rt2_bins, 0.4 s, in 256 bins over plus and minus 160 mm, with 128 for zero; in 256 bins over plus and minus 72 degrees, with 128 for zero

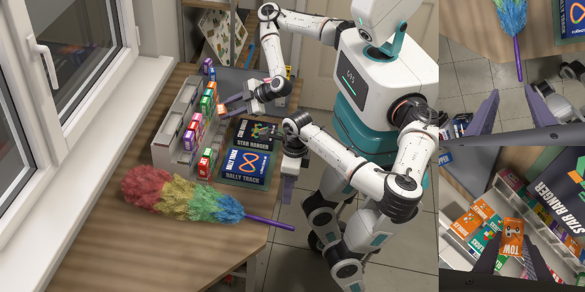R 472 -298 108, 70 -39 -60, 5 86 -51, 39. L 397 222 197, 0 0 -100, -45 -89 0, 50. Base. Camera 784 1121 1255, -15 -72 -67, -98 21 -1

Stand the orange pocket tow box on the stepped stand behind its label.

0 159 195 123 169 103 96 179 128 128 128 128 128 128 155 128 128 128
